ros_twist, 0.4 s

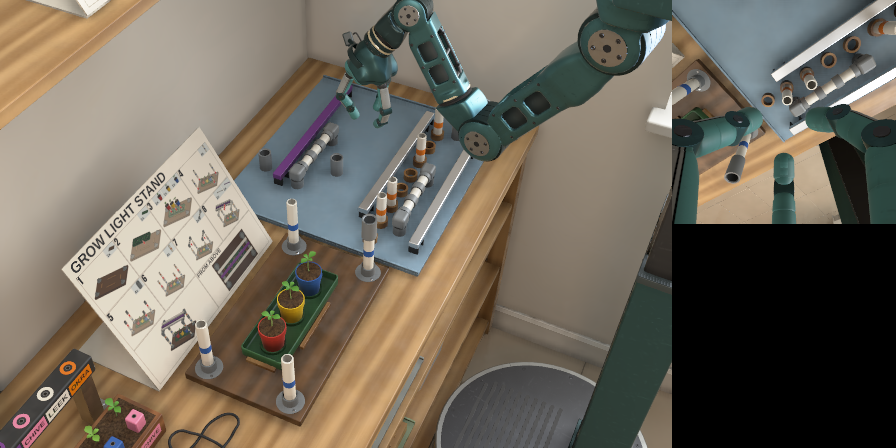R 510 -18 282, 0 0 -100, -90 -45 0, 42, tips 0 -29 153, 25 15 152, -26 15 152. Base. Camera -64 1197 1327, 33 -62 -71, -88 -47 0

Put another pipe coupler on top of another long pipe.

twist: {linear: {x: 0.012, y: -0.235, z: -0.022}, angular: {x: -0.01, y: 0.01, z: -0.43}}
gripper: {position: 0.042}
thumb: {thumb_x: 0.000, thumb_y: 0.000, thumb_z: 0.000}
index: {index_x: 0.000, index_y: 0.000, index_z: 0.000}
middle: {middle_x: 0.000, middle_y: 0.000, middle_z: 0.000}
cmd_vel: {linear: {x: 0.000, y: 0.000}, angular: {z: 0.000}}
